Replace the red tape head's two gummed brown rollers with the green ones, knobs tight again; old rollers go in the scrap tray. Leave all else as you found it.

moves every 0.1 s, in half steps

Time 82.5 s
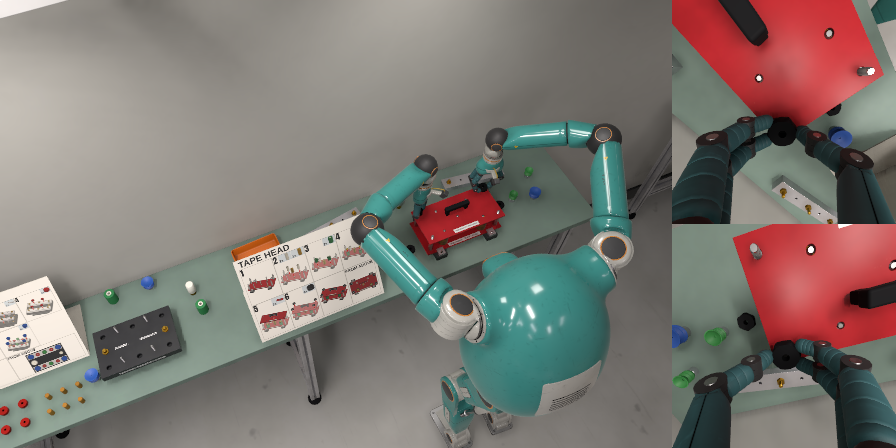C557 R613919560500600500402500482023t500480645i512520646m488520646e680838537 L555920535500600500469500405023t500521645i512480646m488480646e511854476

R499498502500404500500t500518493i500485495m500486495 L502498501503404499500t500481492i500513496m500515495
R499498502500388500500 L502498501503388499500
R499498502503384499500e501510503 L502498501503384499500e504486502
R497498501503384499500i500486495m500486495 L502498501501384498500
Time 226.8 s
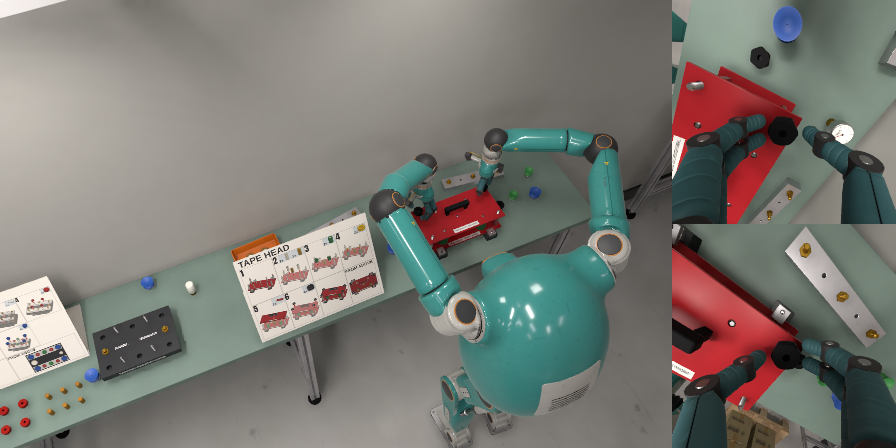C557 R612919560500600500536500593039t500472645i512528646m488528646e683852541 L555920536501600500419500559040t500529645i512472646m488472646e523828476

R502500501500382500500 L501500498502382501500
R500496500502382501500 L499496497502382501500
R503502499500382500500 L499500497501382498500
R502502501500382500500 L501500498501384498500
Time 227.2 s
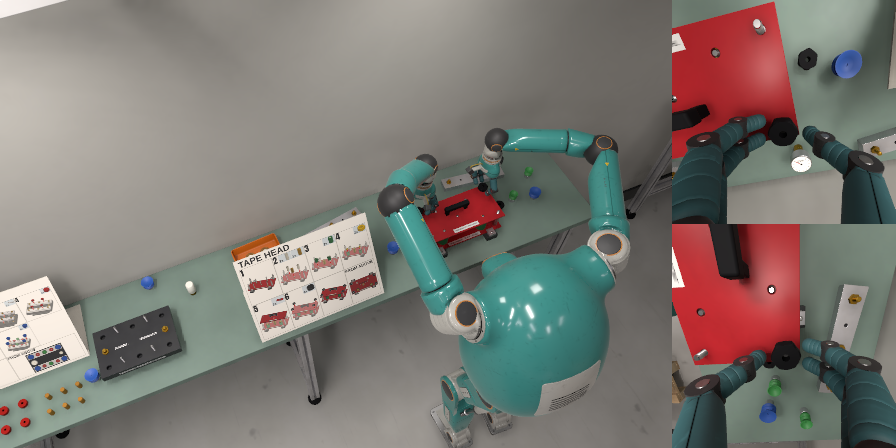C557 R612919559500600500461500592039t500472645i512528646m488528646e684854541 L555920535500600500401500486040t500529645i512472646m488472646e529823477

R501500503500382500500e501504498 L500500500501384498500
R501500503502392501500 L503500499503390499500
R500500500502432501500 L502498501502430501500
R501504498500474500500
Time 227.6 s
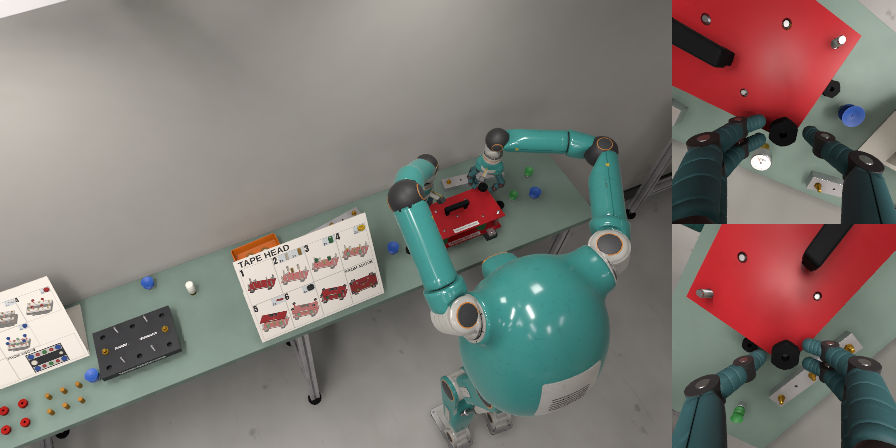C557 R612919560500600500409500542039t500472645i512528646m488528646e684855541 L556920535500600500436500423040t500529645i512472646m488472646e535818477

hold
hold
R500498500t500503500i500497500m500496500 Lt500497500i500504500m500504500
R500498500500504500500t500511500i500489500m500488500 L498500499500502500500t500489500i500511500m500512500
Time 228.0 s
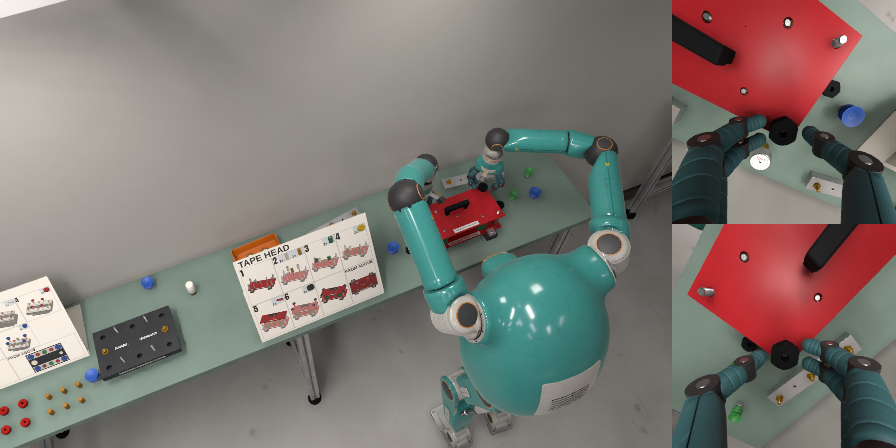C557 R612919560499600500409500541038t500472645i512527646m488527646e684855541 L555919536500600500436500423039t500529645i512473646m488473646e535818477

R500498500500508500500 L498500499500506500500i500511500
R500500500500510500500i500493500m500493500 L498500499500510500500i500507500m500507500
R500500500500516500500t500503498i500499499m500498498 L500500500500518500500t500497499i500503499m500503499
R500500500498530499500t500511495i500494497m500492496 L500500500498530499500t500489495i500508496m500508496
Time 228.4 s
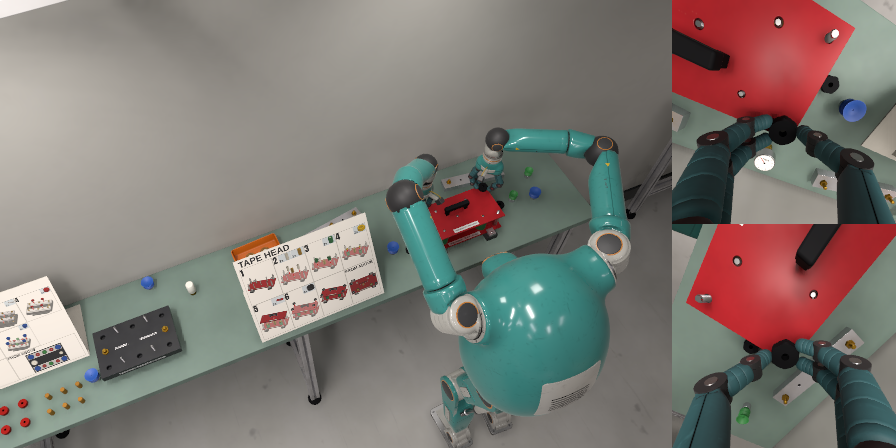C557 R612918560500600500414500551025t500478645i512520646m488521647e684855541 L555919536500600500428500431025t500522646i512480647m488480647e534819477

R498500499498564499500t500517492i500488495m500487494 L500500500498562499500t500482492i500513494m500514494
R498500499500596500500 L497500501500596500500i500513495
R498498499500612500500t500517493i500488496m500486496e498486499 L499500502499614502500t500482493i500514496m500515495
R498498499500616500500 L499500502499616502500
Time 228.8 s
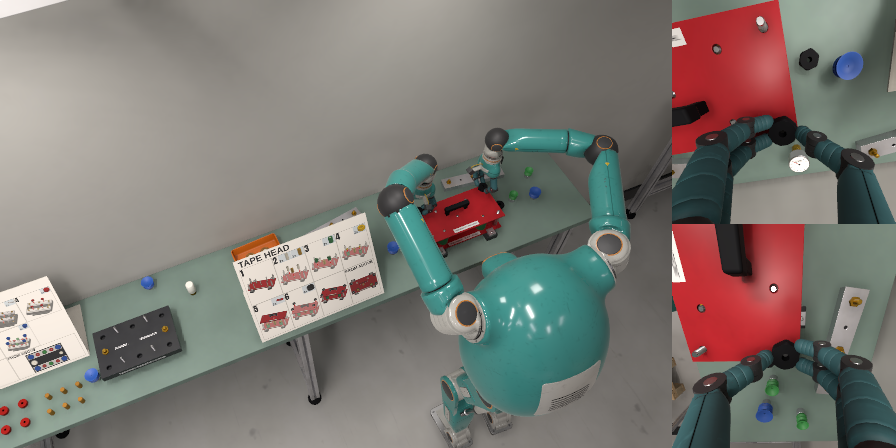C557 R612919560500600500467500595023t500480644i512519645m488520646e684854541 L555920536500600500400500494022t500520645i512481646m488481646e528823477

R497498501500616500500 L499500502497616501500
R497498501500616500500 L499500502497616501500
R497498501498616499500 L499500502499616502500
R497498501497616501500e496488498 L501500503500616500500
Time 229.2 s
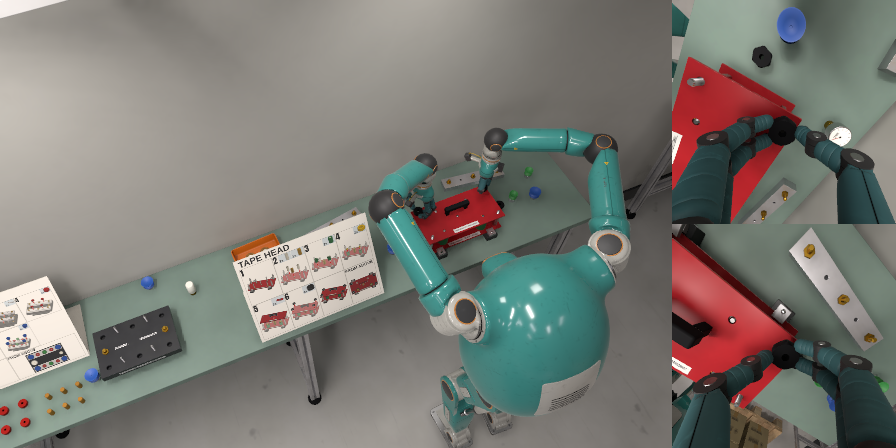C557 R612919560500600500541500591022t500480644i512519645m488520646e683852541 L555920536500600500423500564022t500520645i512480646m488481646e523829476

R497500501500616500500 L502500501497616501500
R497500501500616500500 L502500501499616502500e489516500
R497498501500616500500 L502500501499616502500
R499498502500616500500 L502500501498616499500
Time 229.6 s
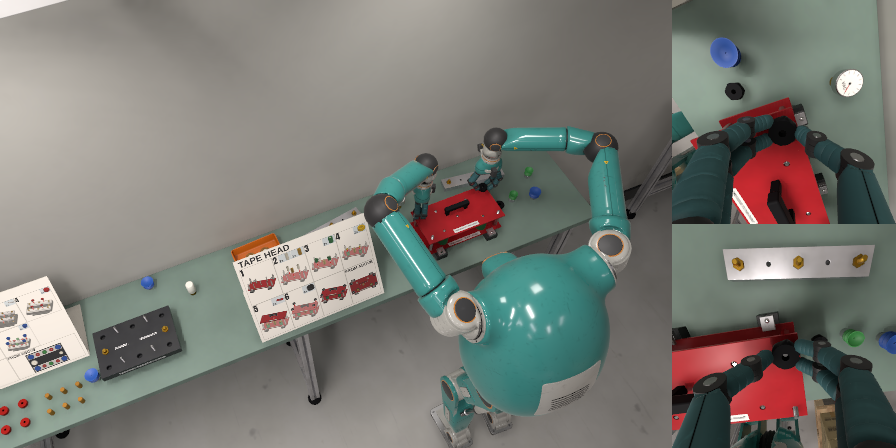C557 R612919560500600500598500518022t500480644i512519645m488520646e682850540 L556920536500600500509500600022t500520645i512481646m488481646e520833476

R499500502499616502500 L502500501498616499500
R499500502499618502500 L500500500499616502500
R500500500500616500500e496484498 L501500498499616502500e491514501
R500500500500616500500 L501500498497616501500
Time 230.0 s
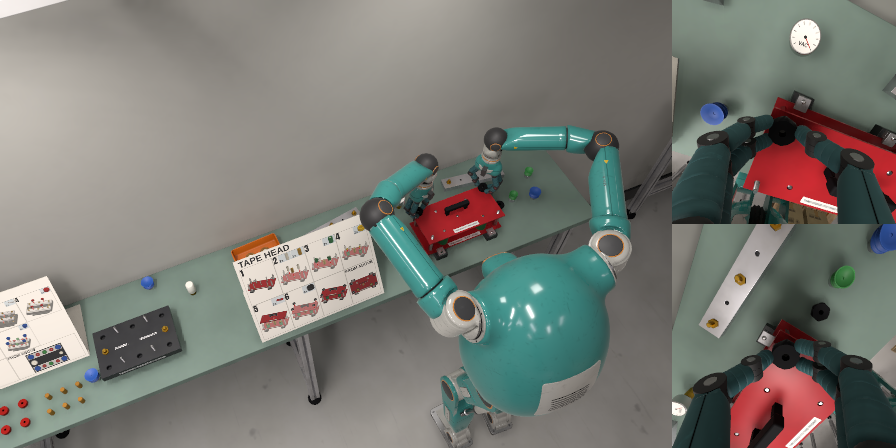C557 R612919560500600500578500437022t500480644i512519646m488520646e682848540 L556920536500600500581500558022t500520645i512481646m488481646e517837476

R500498500500616500500 L501500498498616499500
R500498500499616502500 L501500498498616499500
R500500500499616502500 L501500498499616502500e494512500
R500500500500616500500 L499500497499616502500
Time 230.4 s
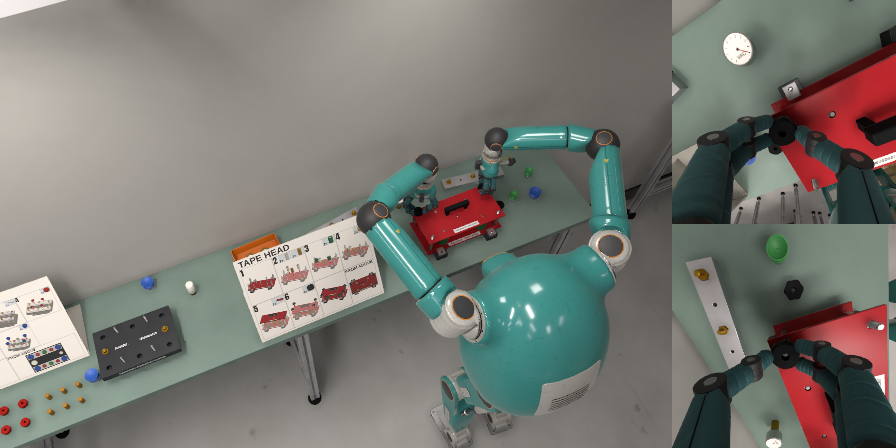C557 R612919560500600500503500400022t500480644i512519646m488520646e682846540 L556920536500600500597500476022t500520645i512480646m488481646e515841476

R500500500498616499500e493482495 L498500499497616501500
R500500500498616499500 L498500499497616501500
R500500500500616500500 L498500499500616500500
R501500498500616500500 L498502499498616499500
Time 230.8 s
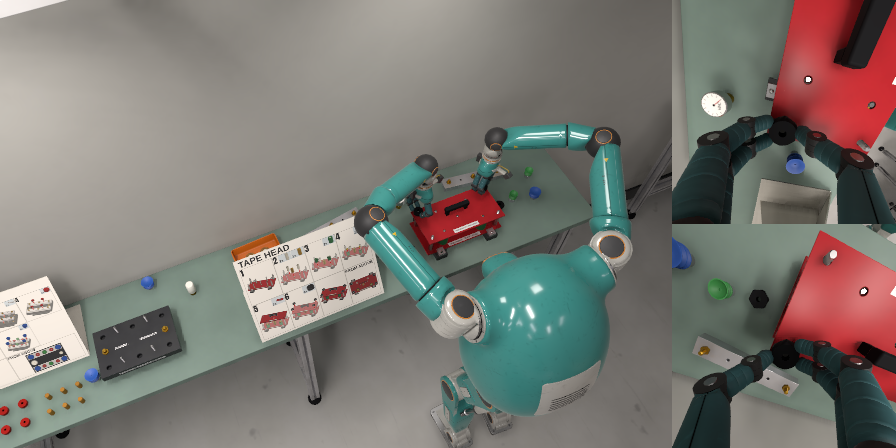C557 R612919560500600500434500425022t500480644i512519646m488519646e681843539 L556920535500600500554500416022t500520645i512481646m488481646e513845476

R499500497500616500500 L498500499497616501500e496508500
R498500499500610500500 L498500499499608502500
R498498499500570500500 L498500499499568502500
L498500499500526500500t500485494i500512495m500512496
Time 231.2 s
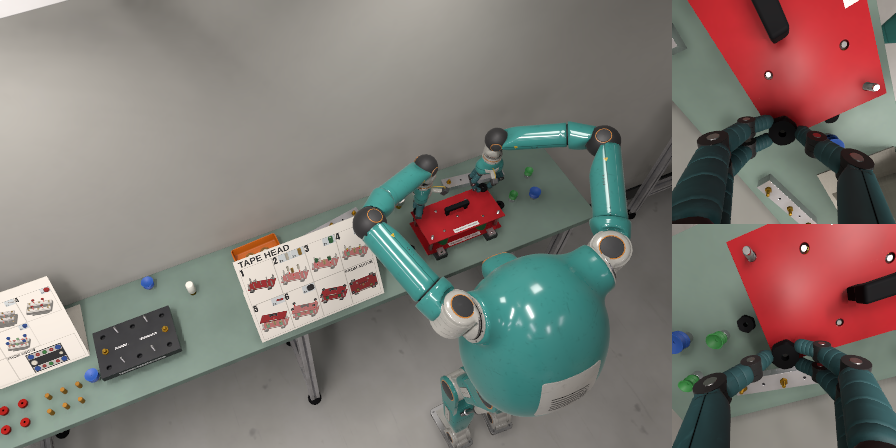C557 R612919560500600500401500489022t500480644i512519645m488519646e681841539 L556920535500600500485500401022t500520645i512481646m488481646e512847476

R500500500500504500500 Lt500488496i500510497m500510497
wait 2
Rt500512496i500493498m500491497
Rt500511496
Rt500506498i500496499m500495498 Lt500494498i500505498m500505498
R498500499500498500500t500501500i500499500m500499500 L500500500500498500500t500501500i500501500m500501500
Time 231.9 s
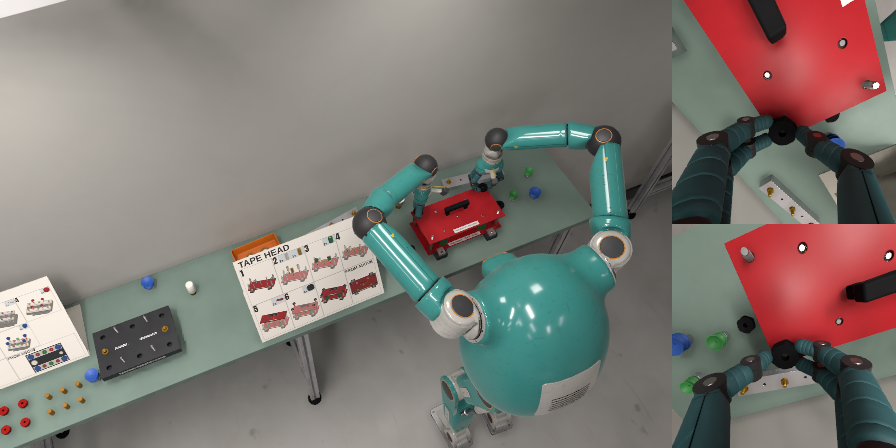C557 R612919560500600500401500489024t500479645i512520646m488520646e681841538 L555920535500600500484500401024t500521645i512480646m488480646e512847476

R499500502500494500500t500499500i500501500m500501500 L500500500500494500500t500502500i500499500m500499500
R499500502500488500500t500498500i500503500m500503500 L500500500500488500500t500503500i500497500m500497500
R500500500500462500500t500497500i500504500m500504500 L500502500500462500500t500503500i500496500m500496500
R500500500500422500500t500495500i500506500m500507500e500504500 L500500500500422500500t500506500i500493500m500493500
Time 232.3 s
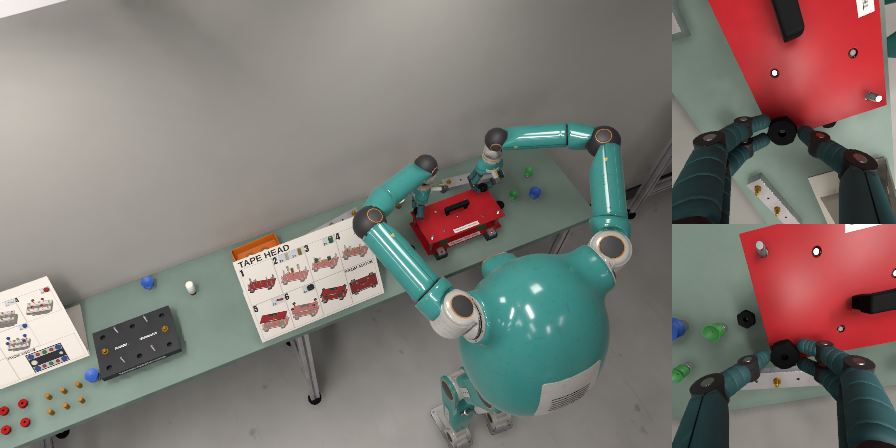C557 R612919560500600500403500476029t500476645i512522646m488522646e681841539 L555920535500600500498500400029t500524645i512477647m488477647e512847476

R499500502500394500500t500495500 L502498501503394499500i500495500m500495500
R499498502500384500500 L503498503503384499500e506482500
R500502500501382498500i500502500 L502504501501382498500
R497500501502382501500 L501500503501382498500
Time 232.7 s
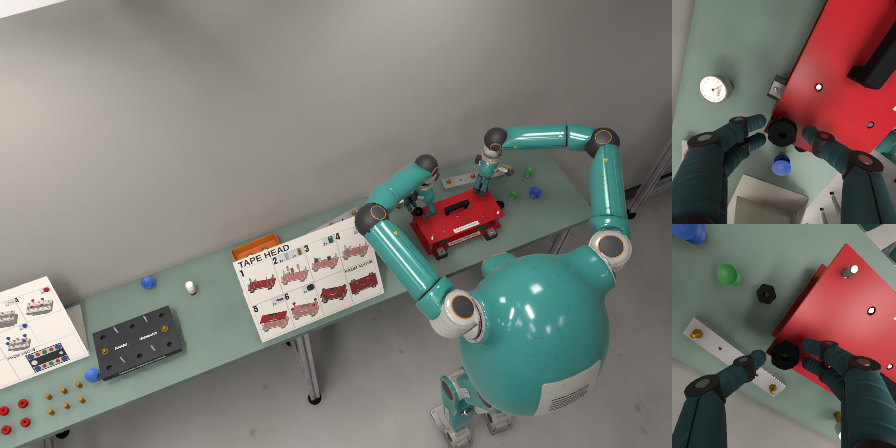C557 R612919560500600500462500408039t500471645i512527646m488528646e681844540 L556920536500600500579500439039t500529645i512472647m488472647e514844477

R497496501502382501500 L499496502503382499500e509480499
R500500500500382500500 L500498500503382499500
R498500499500382500500e500506500 L502500501503384499500
R498502499500382500500 L501502503501384498500
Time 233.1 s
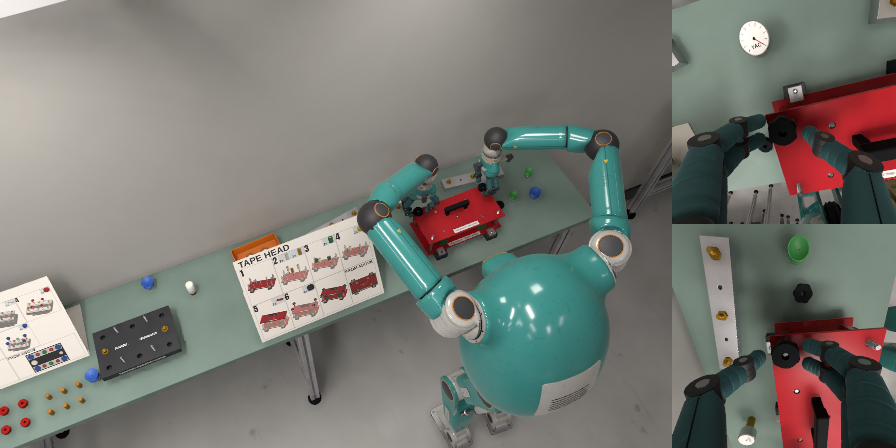C557 R612919560500600500547500412039t500471645i512527646m488528646e682847540 L556920536500600500598499521039t500529645i512472647m488472647e515840476

R498500499502382501500 L499500502501382498500
R499502497502384501500 L497500501500382500500e512480503
R499500497502384501500 L499498502502382501500
R501500498500382500500e500506500 L500498500503382499500
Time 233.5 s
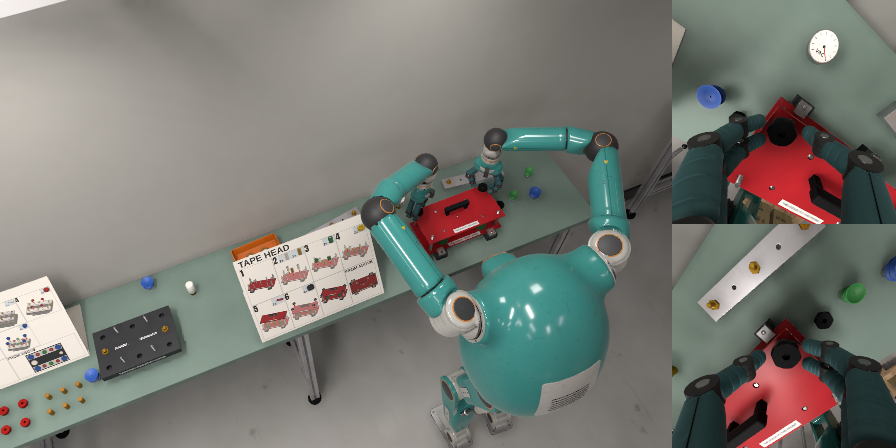C557 R611919560500600500598500479039t500471645i512527646m488528646e683849541 L556920536500600500546500589039t500529645i512472647m488472647e518836477

R500498500500382500500 L498500499503384499500
R501500498502382501500 L498500499501384498500
R501504498503382499500 L498504499501382498500
R500498500502382501500 L498498499501382498500e517474500
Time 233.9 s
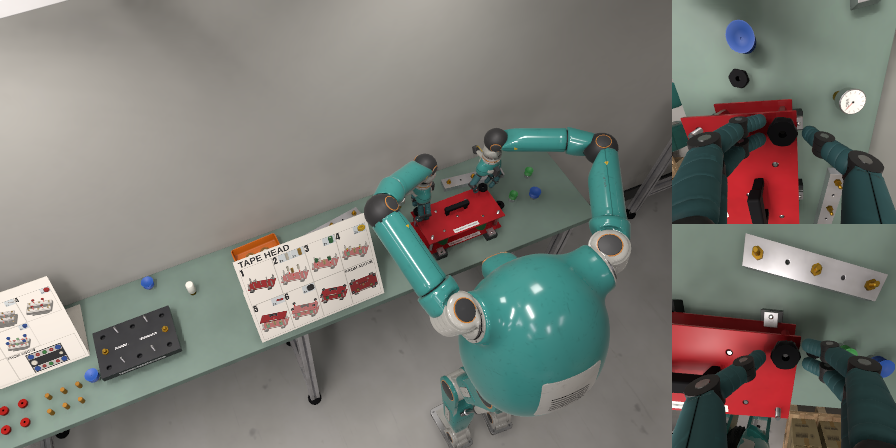C557 R612919560500600500585500552039t500471645i512527646m488528646e683851541 L555920536500600500472500596039t500529645i512472647m488472647e520833476

R501498498500382500500 L500498500502382501500
R503500499501384498500e502504501 L498500499502382501500
R502500501500384500500 L499498497501384498500
R500500500500382500500 L499500497501384498500
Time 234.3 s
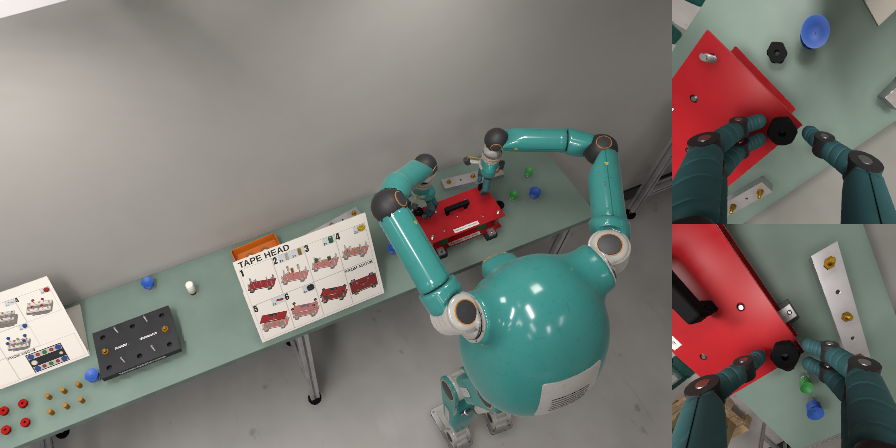C557 R612919560500600500504500600039t500471645i512527646m488528646e683853541 L555920536500600500405500530039t500529645i512472647m488472647e524827476

R502500501500382500500 L501500498501382498500
R502500501502382501500 L503498499503382499500e530472501
R502500501502382501500e502502501 L503500499503384499500
R502500501500382500500 L501500498500384500500
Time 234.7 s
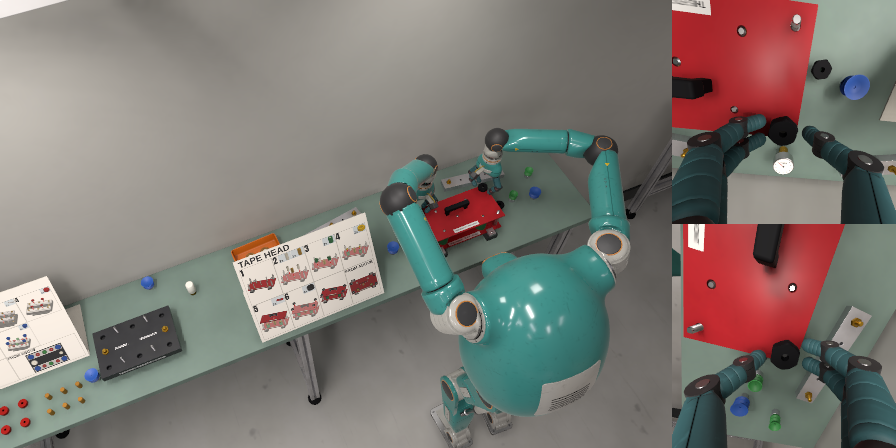C557 R612919560500600500426500567039t500471645i512527646m488528646e684854541 L555920535500600500416500446039t500529645i512472647m488472647e530821477

R502498501500408500500 L500498500500408500500
R500502500500456500500 L500500500500454500500
R500500500500488500500
hold
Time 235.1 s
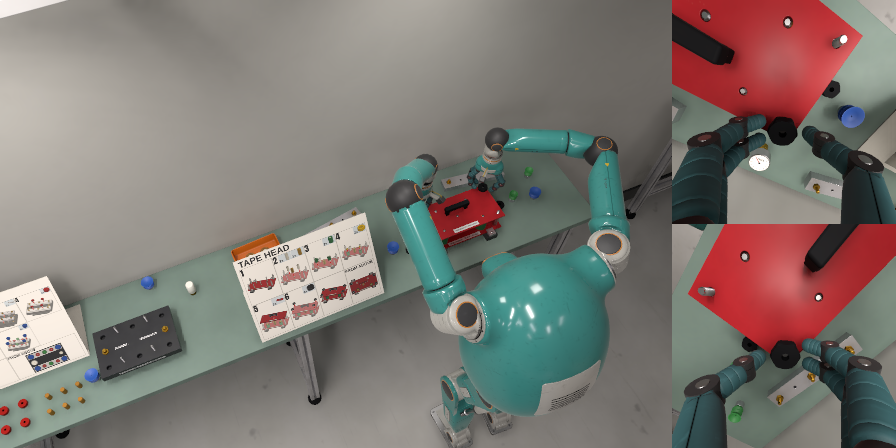C557 R612919560500600500409500541039t500471645i512527646m488528646e684855541 L555920535500600500436500423039t500529645i512472647m488472647e534819477

hold
R499502502500502500500t500507500i500493500m500492500 L500498500t500492500i500508500m500509500
R499502502500504500500t500511500i500489500m500489500 L500498500500504500500t500489500i500512500m500512500
R500502500500506500500t500511500i500489500m500489500 L500500500500506500500t500489500i500512500m500512500
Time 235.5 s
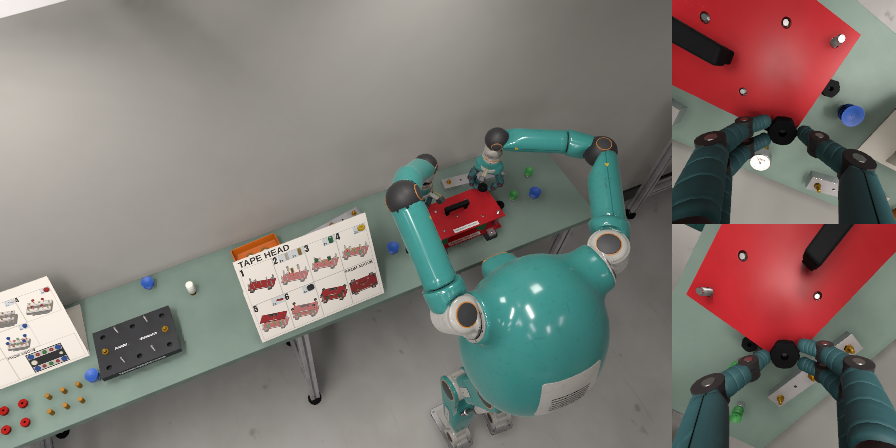C557 R612919560500600499410500543026t500478645i512521646m488521646e684855541 L555920535500600500435500424025t500522645i512479647m488479647e534819477

R500500500500510500500t500501500i500499500m500499500 L500500500500510500500t500499499i500501499m500502499
R498500499500518500500t500507497i500496498m500496498 L500502500500518500500t500493497i500505497m500506497
R498502499500530500500t500514494i500491496m500490496 L498502499500530500500t500485494i500510496m500511495
R499500497500562500500t500518492i500488495m500488495 L498500499500562500500t500482493i500513495m500514495
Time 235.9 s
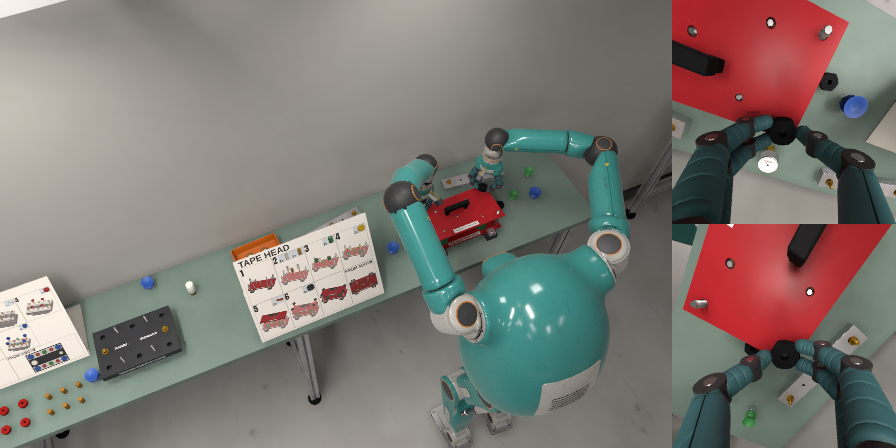C557 R612919560500600500419500559023t500479645i512520646m488519646e684855541 L555920535500600500422500438023t500521645i512480646m488480646e532820477

R498498499500596500500t500517493i500489496 L499500502500596500500t500482493i500514496m500515495
R498498499500612500500t500518493i500487496m500487496e496486498 L499500502499612502500
R496498498500616500500 L499500502499616502500
R496498498500616500500 L499500502497616501500t500482493
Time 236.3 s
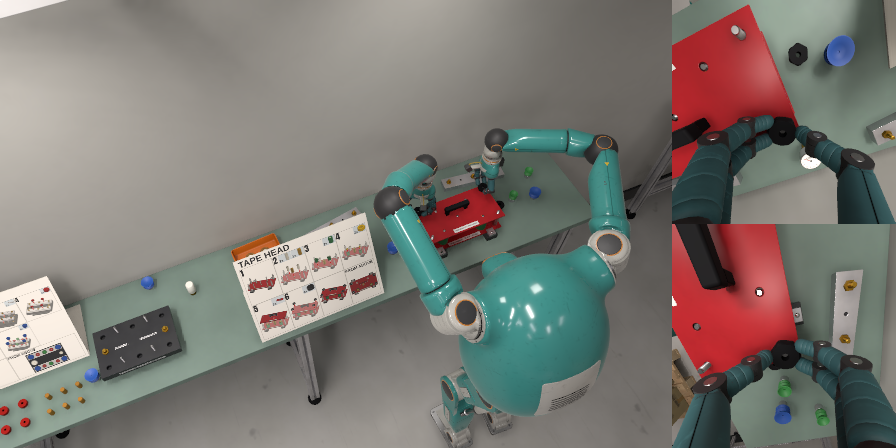C557 R612919560500600500478500597023t500480644i512520646m488519646e684853541 L555920536500600501400500505022t500520645i512481646m488480646e526825476

R496500500499616502500 L499500502497616501500
R497500501499616502500 L501500503497616501500
R497498501498616499500e494488498 L501500503499616502500e485520500
R497498501498618499500 L502500501500616500500
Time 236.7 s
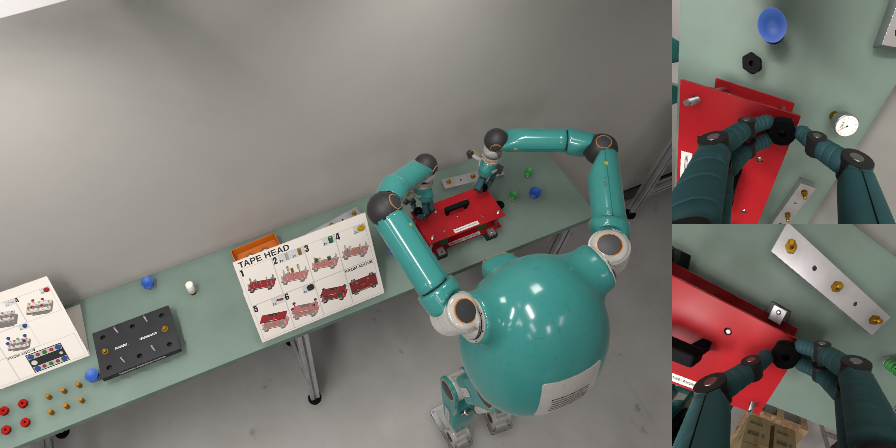C557 R612919560500600500559500581022t500480644i512520646m488519646e683852541 L555920536500600500438500579022t500520645i512481646m488480646e522830477

R497500503500618500500 L502500501498616499500
R497500503500616500500 L502500501497616501500
R499500502499616502500e498488499 L502500501499616502500e491516501
R499500502499616502500 L503500499499616502500
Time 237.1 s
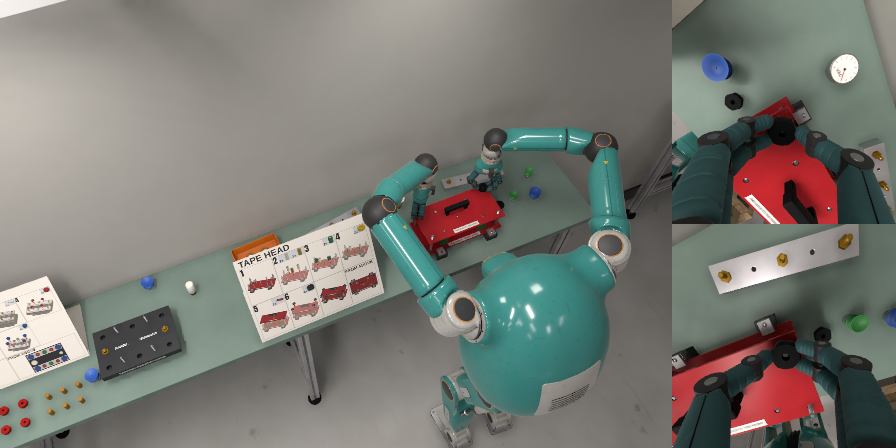C557 R612919560500600500600500496022t500480644i512520646m488520646e682850541 L556920536500600500530500595022t500520645i512481646m488480646e519835477

R499500502500616500500 L503500499499616502500
R499500502500616500500 L503500499498616499500
R499500502500616500500 L501500498498616499500
R501500503500616500500e497484497 L501502498497616501500e494514500
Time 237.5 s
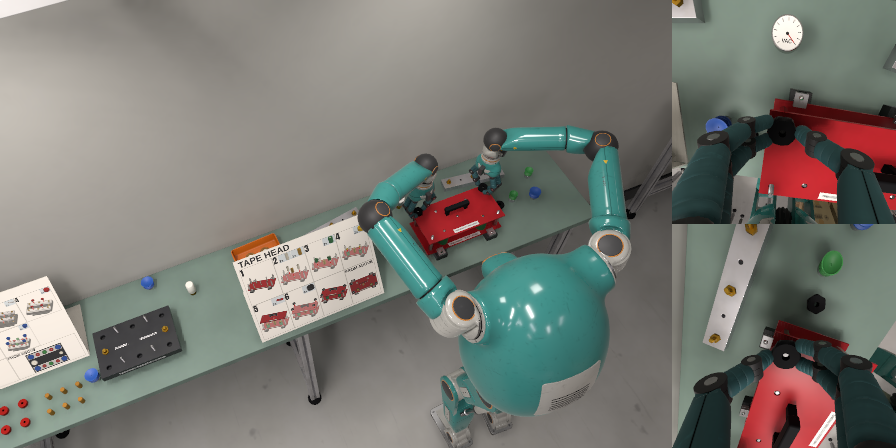C557 R612919560500600500562500422022t500480644i512520646m488520646e682848540 L556920536500600500592500539022t500520645i512481646m488480646e516839476

R501500503500616500500 L501500498499616502500
R502500501499616502500 L501500498499616502500
R502500501499616502500 L499500497497616501500
R500500500500616500500 L499502497497616501500e494512500
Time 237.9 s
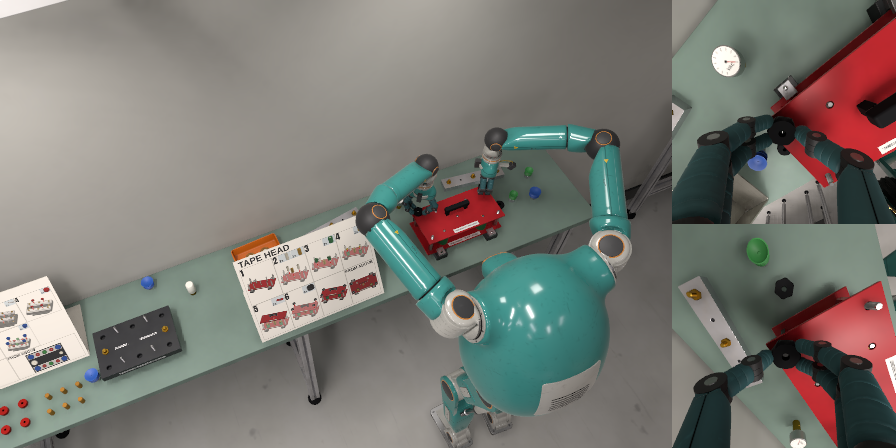C557 R612919561500600500481500402022t500480644i512520646m488520646e682846540 L556920536500600500590500456022t500520645i512481646m488480646e514843476

R501500498500616500500 L499502497497616501500
R501500498500616500500e495482496 L498500499497616501500
R501500498498616499500 L498500499497616501500
R501500498498616499500 L498500499500616500500
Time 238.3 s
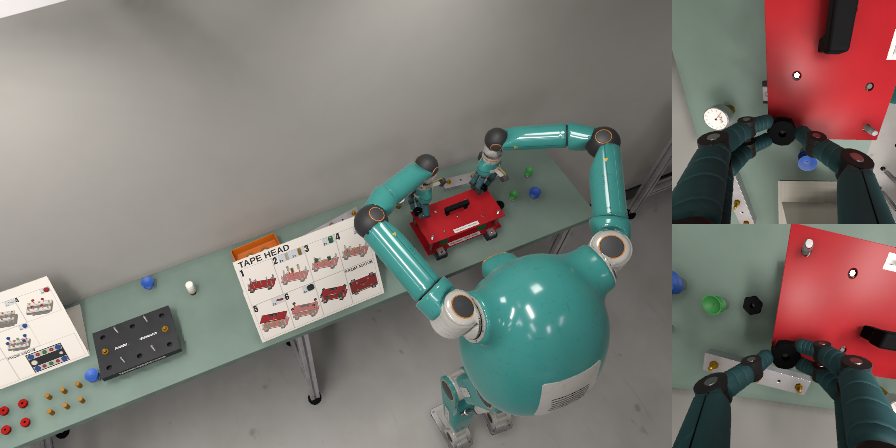C557 R612919560500600500413500450022t500480645i512520646m488519646e681843539 L556920535500600500525500403022t500520645i512481646m488480646e513845476

R499500497500608500500 L498502499500608500500
R499500497500570500500 L498500499500568500500
L498500499500526500500
R498500499500504500500
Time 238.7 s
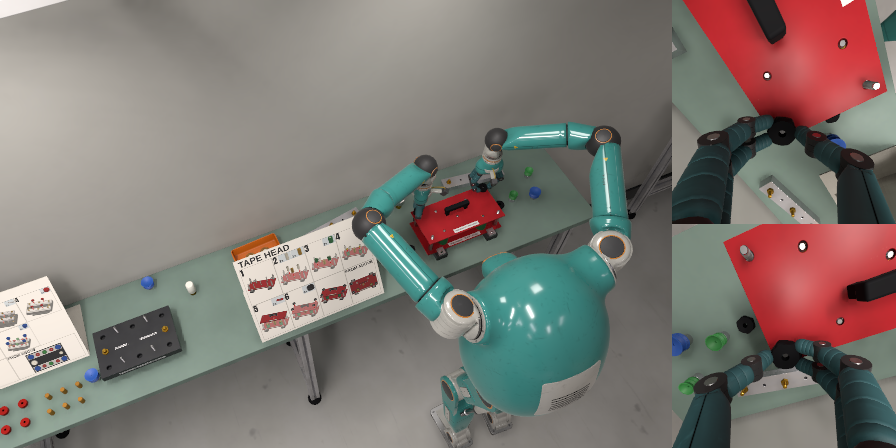C557 R612919560500600500401500490022t500480645i512520646m488519646e681841539 L556920535500600501484501401022t500520645i512481646m488480646e512848476

hold
hold
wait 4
R498500499500498500500t500509497i500493498m500493498 L498500499499498502500t500491497i500507498m500508498
R498500499500496500500t500501500i500499500m500499500 L498500499500496500500t500501500i500501500m500501500
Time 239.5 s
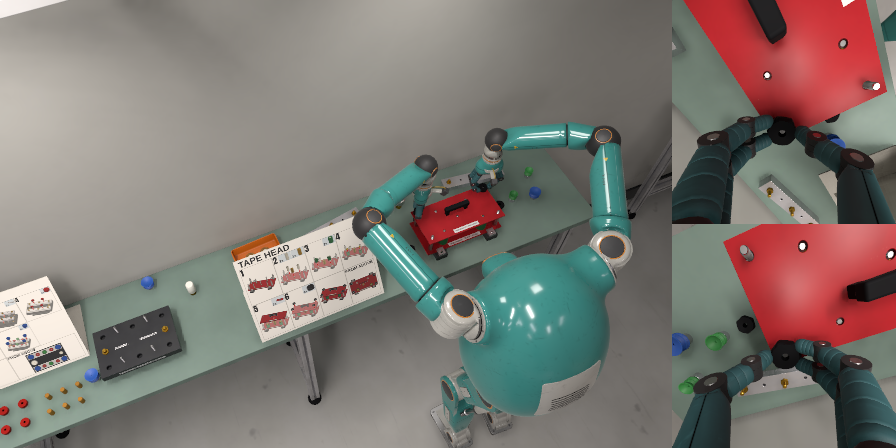C557 R612919560500600500401500489023t500480645i512520646m488519646e681841538 L556920535500600500484500401023t500520645i512480647m488480647e512848476

R498500499500490500500t500499500i500502500m500502500 L498502499500492500500t500502500i500499500m500499500
R500500500500480500500t500498500i500503500m500503500 L498502499500480500500t500502500i500497500m500497500e504492502
R499500502500446500500t500497500i500504500m500504500 L498502499500446500500t500503500i500496500m500496500
R499500502500410500500t500495500i500505500m500506500 L502500501501410498500t500506500i500493499m500494499
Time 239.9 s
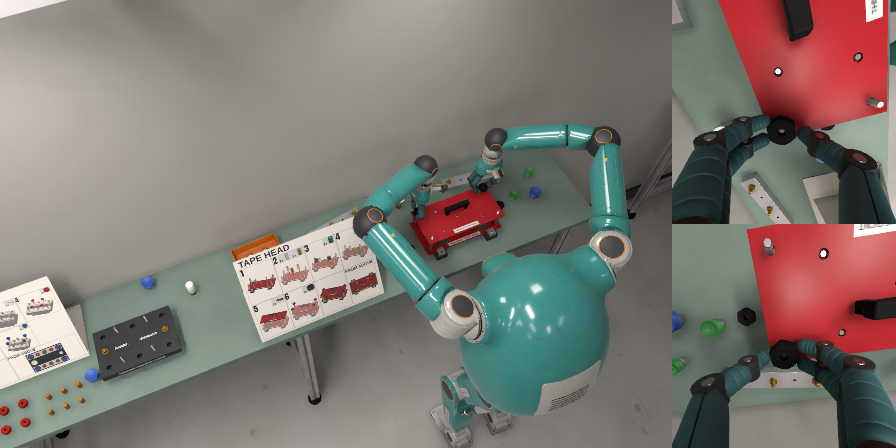C557 R612919560500600500405500469029t500476645i512522646m488522646e681842539 L555920535500600500505500400029t500523645i512477647m488477647e512846476

R499500502500392500500t500494500i500505500e501508503 L502498501501392498500
R499500502502388501500t500496500m500504500 L502498501503390499500i500496500m500497500e508482501
R499498502502388501500 L502500501503390499500t500502500
R500500500501390498500 L502498501503388499500
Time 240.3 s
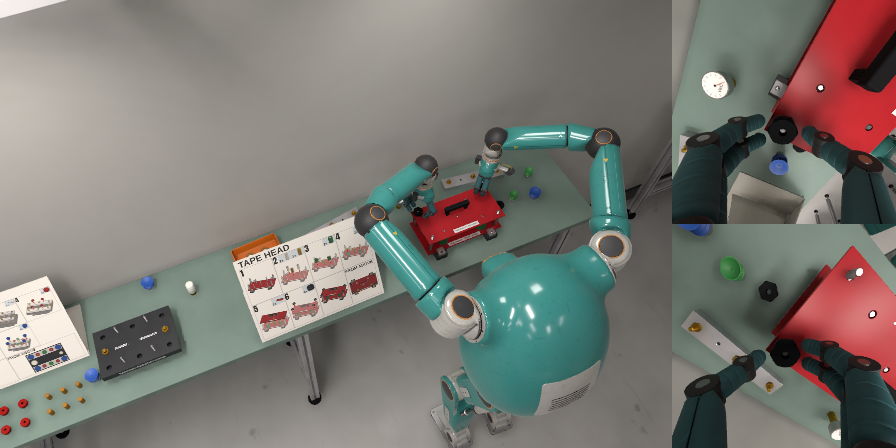C557 R612919561500600500467500406039t500471645i512527646m488527646e682844539 L556920535500600500582500443039t500528645i512471647m488472647e513843476

R500502500501390498500 L499502502501388498500
R497500501502388501500 L501500503501388498500i500501500e510482502
R498500499500388500500 L501500503500388500500
R501500498500388500500 L501498503502390501500
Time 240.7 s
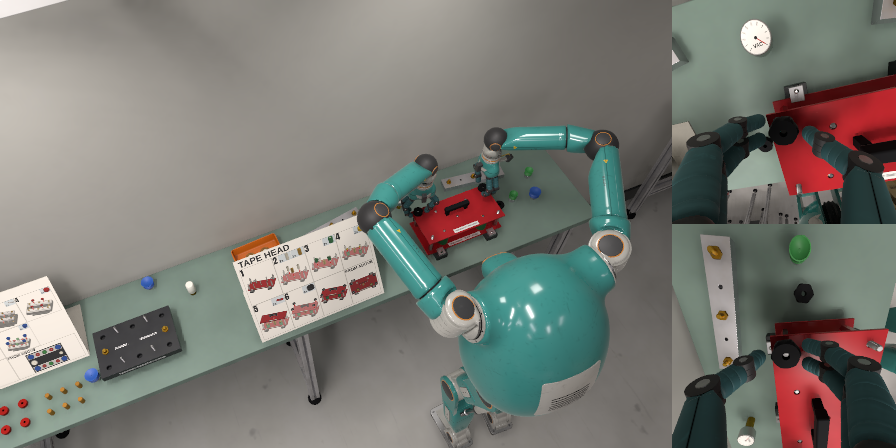C557 R612919560500600500547500412039t500471645i512527646m488527646e682847540 L556920536500600500598500522039t500529645i512472647m488472647e515840476

R498500499500388500500 L500500500503390499500
R498500499502390501500e502504501 L498500499503388499500e509480499
R498500499502390501500 L497500501501388498500
R501500498502388501500 L499498502501390498500
